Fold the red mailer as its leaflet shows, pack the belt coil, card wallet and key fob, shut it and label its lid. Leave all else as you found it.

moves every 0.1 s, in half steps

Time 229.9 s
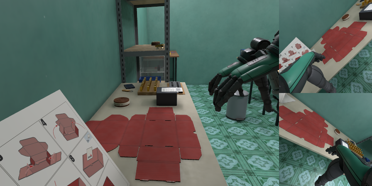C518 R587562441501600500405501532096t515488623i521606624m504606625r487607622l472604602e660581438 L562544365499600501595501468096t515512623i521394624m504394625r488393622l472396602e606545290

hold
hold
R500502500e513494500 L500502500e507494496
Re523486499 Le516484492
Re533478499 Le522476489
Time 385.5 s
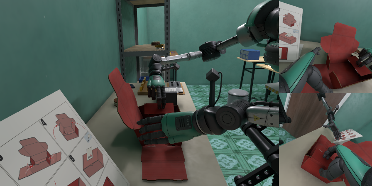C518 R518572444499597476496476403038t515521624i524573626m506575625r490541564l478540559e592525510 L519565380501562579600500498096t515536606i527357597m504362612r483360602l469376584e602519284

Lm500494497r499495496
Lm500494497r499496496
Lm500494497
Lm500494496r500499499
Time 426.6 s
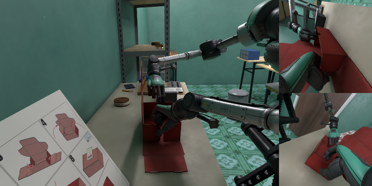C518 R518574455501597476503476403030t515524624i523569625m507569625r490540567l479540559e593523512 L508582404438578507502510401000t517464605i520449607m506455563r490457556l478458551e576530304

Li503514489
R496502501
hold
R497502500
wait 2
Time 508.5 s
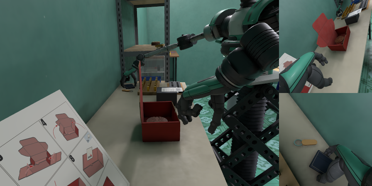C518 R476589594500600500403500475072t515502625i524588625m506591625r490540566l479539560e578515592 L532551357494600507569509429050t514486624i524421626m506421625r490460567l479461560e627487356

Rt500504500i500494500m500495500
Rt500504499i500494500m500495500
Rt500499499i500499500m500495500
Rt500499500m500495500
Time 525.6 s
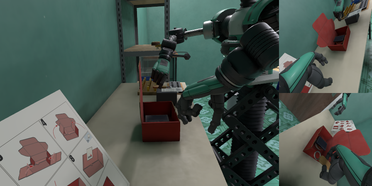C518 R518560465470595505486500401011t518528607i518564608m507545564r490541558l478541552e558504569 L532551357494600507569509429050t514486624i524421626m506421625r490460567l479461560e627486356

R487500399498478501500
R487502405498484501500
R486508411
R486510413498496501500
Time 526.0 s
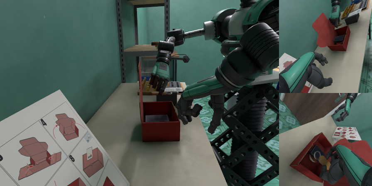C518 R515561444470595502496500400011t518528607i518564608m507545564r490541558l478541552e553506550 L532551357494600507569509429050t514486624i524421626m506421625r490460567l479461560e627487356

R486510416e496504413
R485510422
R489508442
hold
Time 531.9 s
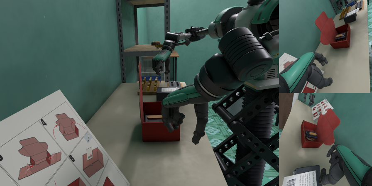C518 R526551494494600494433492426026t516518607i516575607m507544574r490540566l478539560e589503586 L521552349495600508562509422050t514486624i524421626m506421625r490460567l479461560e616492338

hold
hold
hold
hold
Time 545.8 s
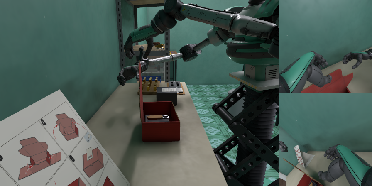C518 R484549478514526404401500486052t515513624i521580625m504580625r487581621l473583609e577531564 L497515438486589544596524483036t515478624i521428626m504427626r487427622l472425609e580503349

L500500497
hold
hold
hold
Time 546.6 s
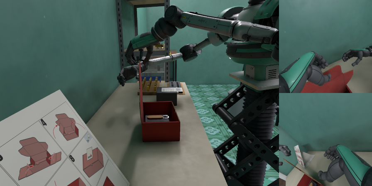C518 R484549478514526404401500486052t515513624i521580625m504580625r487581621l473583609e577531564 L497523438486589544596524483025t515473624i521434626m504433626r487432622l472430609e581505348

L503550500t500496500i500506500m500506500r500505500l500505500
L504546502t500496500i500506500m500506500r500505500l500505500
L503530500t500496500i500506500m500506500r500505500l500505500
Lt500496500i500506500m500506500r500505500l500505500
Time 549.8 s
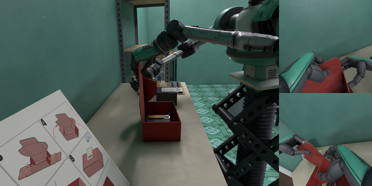C518 R501549452515526404401502485054t514511624i521580625m504580625r487581621l473583609e574525564 L498532438485589544597523488000t516460623i522448626m508450625r487453622l473452609e582507348

Rt502502500 Lt504461477m497511493r502507496l501501500
hold
Rt502503500
hold
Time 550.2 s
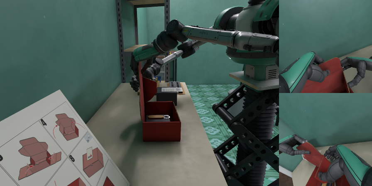C518 R501549452514526404401502486054t515511624i521580625m504580625r487581621l473583609e574525564 L498532438485589544597523488000t516460623i521448626m506450625r488453622l473452609e582507348

R500500497t502503501
Rt502504501
Lm499512493l502501499
Rt501503500
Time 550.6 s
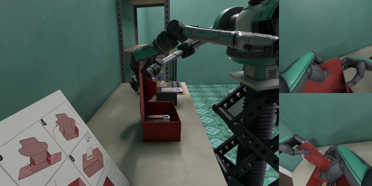C518 R501549451514526404401502486052t515513625i521580625m504580625r487581621l473583609e573525564 L498532438485589544597523488000t516460623i521448626m506450624r488453622l474452609e582507348

hold
hold
R502498496500502500500t500501500i500495500m500495500r500495500l500496500
R502500490500502497500t500499500
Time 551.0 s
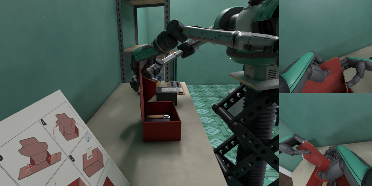C518 R501549451514526404401502486050t515514625i521579625m504579625r487580621l473582609e573524564 L498532438485589544597523488000t516460623i522448626m508450624r488453622l474452609e582507348

R501500486t500499500i500495500m500495500r500495500l500496500
R500500484i500495500m500496500r500495500l500496500
R497500484i500495500m500496500r500495500l500496500 Lt504461477m497513492l500500499
R497500484i500495500m500496500r500495500l500496500
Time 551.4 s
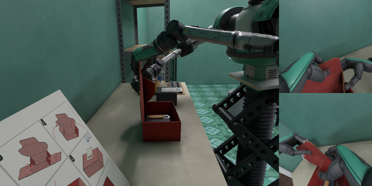C518 R501549448514525404401503486045t514512624i521572625m504573625r488573622l473576609e570522562 L498532438485589544597523488000t516460623i522448626m507450625r488453622l474452608e582507348

R496500485i500495500m500496500r500495500l500496500
R494500487i500495500m500496500r500495500l500495500 Lt505462478m500512493l500499500
R494500487i500495500m500496500r500495500l500495500
R493498488i500495500m500496500r500495500l500495500 Lm501511493l499499501
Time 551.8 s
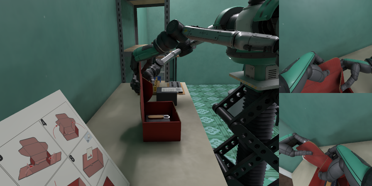C518 R500549445514525404401503486040t514512625i521566625m504568625r488567622l472571609e568522560 L498532438485589544597523488000t516460623i521448626m505450624r488453622l474451608e582507348

R491498492i500495500m500496500r500495500l500495500
R492500494i500495500m500496500r500495500l500495500
R492500494i500495500m500496500r500495500l500495500 Lm503510495l500501500
R493500495i500495500m500496500r500495500l500495500
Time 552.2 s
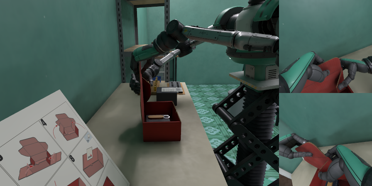C518 R498549443514525404401503486035t514511625i521560625m504563625r488561622l472564609e567522558 L498532438484589544597523488000t516460623i521448626m502451624r488453622l473451609e582507348

R495500497i500495500m500496500r500495500l500495500
R496500498i500495500m500496500r500495500l500494500
Ri500494500m500495500r500495500l500494500 Li497527485m503511493l500501500
Ri500495500m500495500r500495500l500494500
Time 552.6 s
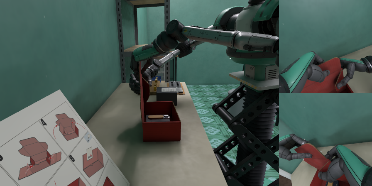C518 R497549443514526404401503486029t515511625i521554626m504557625r487554622l472557609e567523557 L498532438484589544597523488000t516460623i521448626m503450625r488453622l473451609e582507348

Ri500498500m500495500
Rm500495500
Rt501512499i500495498m500500499r500496500l501495500
Rt501520498i499491497m500500499r500496500
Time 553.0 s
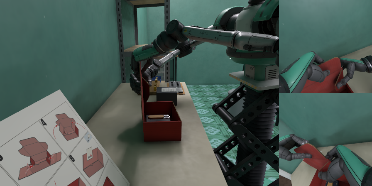C518 R497549443514526404401503486024t515513624i521552626m504552625r487551622l472553610e567523557 L498532438485589544597523488000t517460623i521448626m508450624r488453622l473452609e582507348

Rt501526496i499488495m500498498r501497499
Ri499487494r501495497 Lt503462478m498512492
Rt501513497i498484493m500494499r500497499
Rt501513497i497483493m500494499r500498499
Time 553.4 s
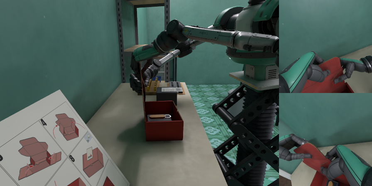C518 R497549443514526404401503487006t516528623i523549625m504550623r488547621l473549609e567523557 L498532439485589544597523488000t517460623i521448626m503451624r488454621l473452609e582507348

R502498499t500515496m500494499r501498499 Lm502510494
Rt500516496i497486493r501497499
Rt500517495i497488494r500499499
Ri498485493
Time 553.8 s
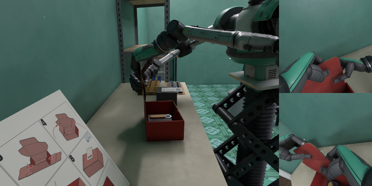C518 R497549443514526404401503487005t515527624i521548625m503547624r488546621l473549609e567523557 L498532439485589544597523488000t516460623i521448626m502451624r488454621l473452609e582507348

hold
hold
hold
Rt501513497i500489495r500499500 Lt502470486i498521490m503508495r501504498
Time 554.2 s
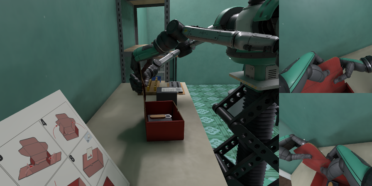C518 R497549443514526404401503487005t515527624i520547625m503547624r488547620l473549609e567523557 L498532439485589544597523488000t516460623i521448626m502451624r488454621l473452609e582507348

Rt500504499i500496498m500499499r500499500 Lt500489496i499507497m501503498r500501499
Rt500499500i500501500m500501500r500501500 Lt500501500i500499500m499500500r500499500
Rt500499500i498501500m500502500r500502500l500502500 Li500499500m498499500l500498500
Rt500498500i499501500m500502500r500503500l500503500 Lt500501500i500498500m499498500r500498500l500497500
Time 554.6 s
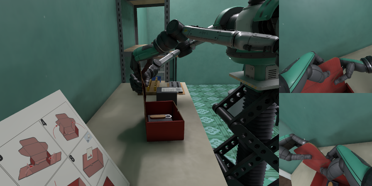C518 R497549443514526404401503486009t515525624i520550625m503549624r487548621l473550609e567523557 L498532438485589544597523488001t516464624i521446626m502450624r488453621l473451609e582507348

Rt500498500i499501500m500502500r500503500l500504500 Lt500501499m500497499r500497500l500496500
Rt500496500i499507500m500507500r500507500l500506500 Lt500504500i500492500m499493500r500495500l500493500
Rt500491500i500520499m500514500r500514501l499516500 Lt499511500i500489500m500489501r499487501l499486501
Rt501487500i501520500m500519501r500518501l500518500 Lt499515500i500485499m501484501r499480501l499484501
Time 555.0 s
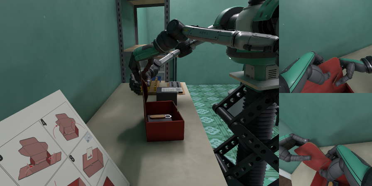C518 R497549443514526404401503486029t515517624i519563625m503560624r487559621l472562610e567523557 L498532439484589544597523488017t516471624i521437626m501440624r487443622l472440609e582507348

Rt501489500i501515500m501515501 Lt499517500i500484499m500485500r499478501l498481501
Rm501509501r500510500l500509500 Lt500515501i500485500m502483501r500480500l500485500
Ri501501500l500505500 Lt500508500i500490500m502487501r501489499l500486499
Rt500501500 Lt500503500r501494499l501491499
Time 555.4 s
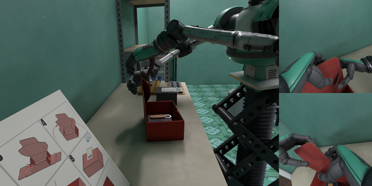C518 R497549443514526404401503486049t515508624i521572625m504572625r487572621l472574610e567523557 L498532439484589544597523488051t515486624i521420625m504421625r488421622l472420609e582507348

Rt500502500
Rt500503500r500501500
Rt500504500
Rt500505500
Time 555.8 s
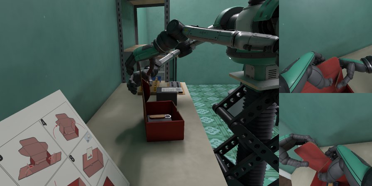C518 R497549443514526404401503486047t515510624i521572625m504572625r487573621l472575609e567523557 L498532439484589544597523488052t515487624i521420625m504420625r488419621l472417609e582507348

Rt500505500
hold
Rt500504500
hold
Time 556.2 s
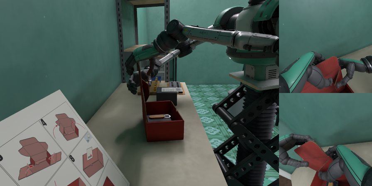C518 R497549443514526404401503486043t515514624i521572625m504572625r487573621l472575609e567523557 L498532438484589544597523488052t515487624i521420625m504420625r488419621l472417609e582507348

hold
Rt500502501
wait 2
Rt500501500
hold
Rt499500500
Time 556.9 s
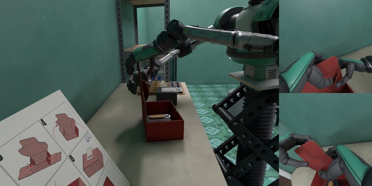C518 R497549443514526404401503486042t515515625i521572625m504572625r487573621l472575609e567523557 L498532439484589544597523488052t515487624i521420625m504420625r488419621l472417609e582507348

Rt500499500e506514498
Re513528497
Re518534493
R500498500t500499500e521540491
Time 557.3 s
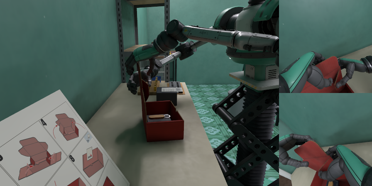C518 R497549443514526404401503486043t515514625i521572625m504572625r487573621l472575609e569527556 L498532439484589544597523488052t515487624i521420625m504420625r488419621l472417609e582507348

Re523546487
Re526552481
Re528552477
R503498500e529548476 L501498494499500498500
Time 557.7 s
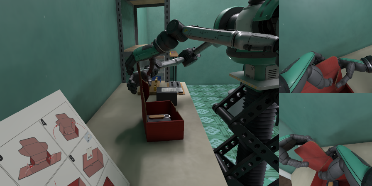C518 R497549443514526404401503486045t515512625i521572625m504572625r487573621l472575609e574538552 L498532439484589544597523488052t515487624i521420625m504420625r488419621l472417609e582507348

R516498513500496500500e529530497 L503490469499500493500
R528496528499492498500 L506482441500500487500
R528494544500494497500 L506478422504502483500
R522488549502496499500 L507480414510504484500
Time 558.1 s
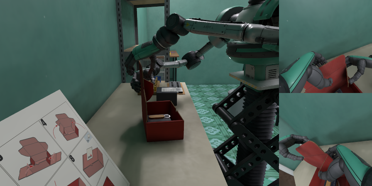C518 R502548449517526405402504483045t515512625i521572625m504573626r487573621l472575609e580541555 L499529428492589544598515488052t515487624i521420625m504419625r488419621l472417609e588503345

R510476546507498505500t500507500 L505490408518504488500
R499464540516500510500 L502498408526504491500
R492452522524500514500t500507499 L502502408532504495500
R488448505530502517500t501514497i500493499m500496499 L499504410535502495500
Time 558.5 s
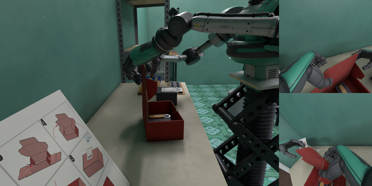C518 R502542457516537408401500483038t515519625i521572625m504573626r487573621l472575609e580535563 L499528408500580559599510487052t515487624i521420625m504419625r488419621l472417609e600499339

R486446499532504517500t500502500i500500501m500500499 L491508422535502495500
R487448497532504517500i500502500m500501500 L478510438535504492500
R488452492533504515500 L463518458533504486500
R490460482534504513500t500498500 L452524470530504483500
